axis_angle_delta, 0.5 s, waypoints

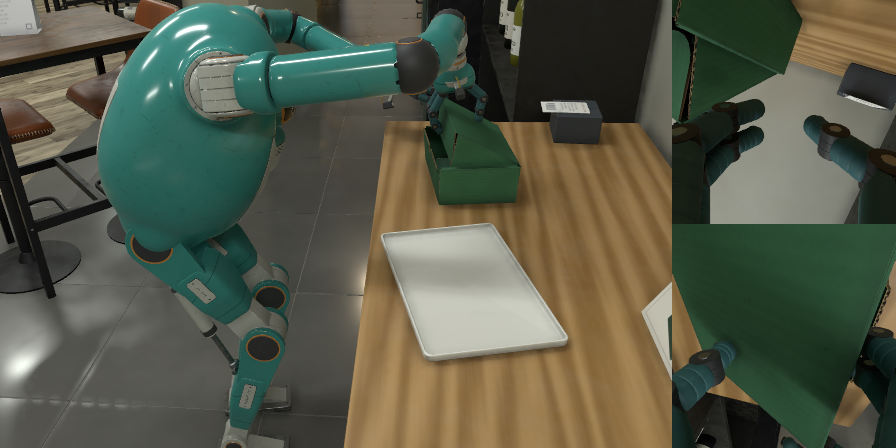R 553 39 905, 18 20 -96, -98 -4 -19, 75, tips 0 -46 145, 12 48 147, -12 45 146. L 534 193 910, 81 -53 -25, 46 84 -29, 29, tips 0 24 146, 12 -22 147, -12 -23 146. Base. Camera 250 -1407 1487, 1 86 -50, 100 -3 -3

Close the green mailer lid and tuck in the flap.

right position: -0.8 -0.1 -0.9; rotation: 0.07 -0.99 0.12 3.2; gripper: 6.0; thumb: 0.0 0.6 0.0; index: 0.0 -0.2 0.0; middle: 0.0 -0.1 0.0
left position: 11.5 4.3 1.0; rotation: -0.58 0.61 0.54 43.6; gripper: 4.3; thumb: 0.0 0.7 0.0; index: 0.0 -0.8 0.0; middle: 0.0 -0.7 0.0
base: -0.1 0.0 0.0
